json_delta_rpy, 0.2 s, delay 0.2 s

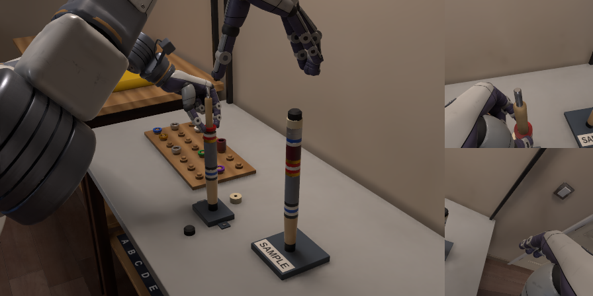R 556 -188 1226, 0 0 -100, 100 0 0, 96, tips 15 -12 123, 21 106 124, 4 106 125, -13 107 122, -28 104 102. L 543 213 977, 23 -45 -86, -89 -45 0, 12, tips 16 -27 124, 15 -64 125, 7 -45 62, -10 -42 56, -22 -42 51. Base. Camera 386 -806 1424, 16 88 -44, 98 -19 -3

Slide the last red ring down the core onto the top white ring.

{"left": {"position": {"x": 0.1, "y": 0.9, "z": -0.5}, "grip": 0.00, "thumb": {"thumb_x": -0.8, "thumb_y": 8.5, "thumb_z": 1.9}, "index": {"index_x": -1.5, "index_y": -7.6, "index_z": 2.5}}}
